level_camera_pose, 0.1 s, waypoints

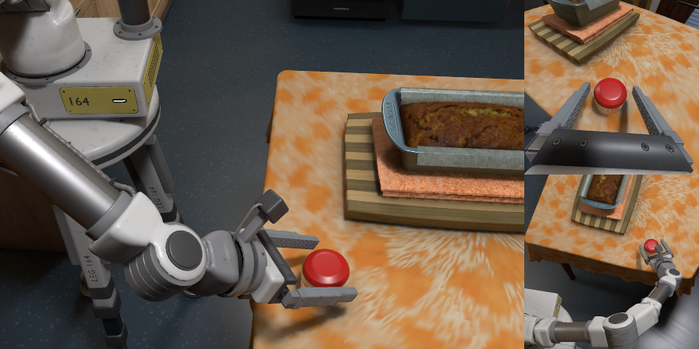R 81 541 380, 73 57 37, 46 0 -89, 80. Camera 597, 0 70 71, 100 1 0
R520635345573557537546500411080

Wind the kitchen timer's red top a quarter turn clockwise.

R520635345573557538546500411040
